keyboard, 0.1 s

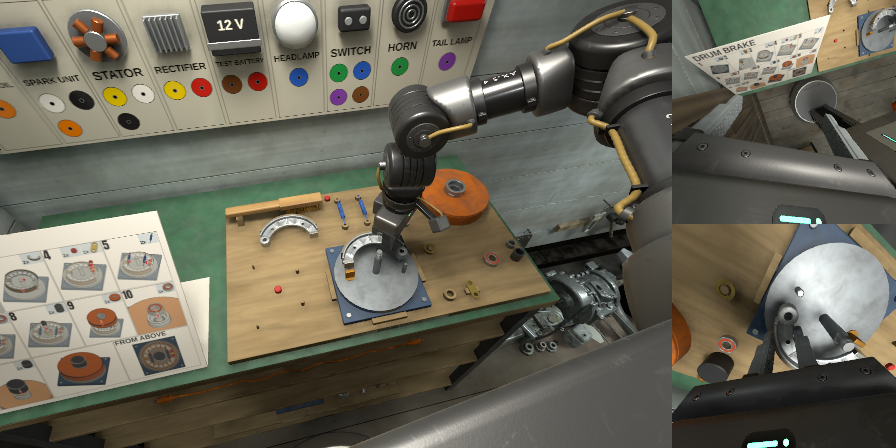R 115 553 409, 0 100 0, -55 0 -83, 26. L -426 132 123, 9 97 20, 96 -4 -26, 110. Base. Head -18 50. Camera 629, 0 77 64, 100 0 0

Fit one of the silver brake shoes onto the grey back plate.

R> f2 x26
